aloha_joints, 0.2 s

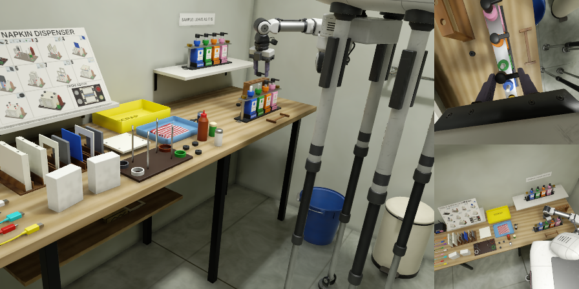R joints 60 105 -83 126 98 -96 -40, 631 -10 219, 7 -20 -98, -96 -29 0, 47. Torso joints 651. Base. Camera -704 1291 581, 72 -58 -38, -60 -80 8
[1.049, 1.824, -1.443, 2.207, 1.710, -1.679, -0.703, 0.43, 0.651, 0.000, 0.000, 0.000]

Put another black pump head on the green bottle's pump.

[1.057, 1.807, -1.470, 2.202, 1.683, -1.672, -0.721, 0.33, 0.651, 0.000, 0.000, 0.000]
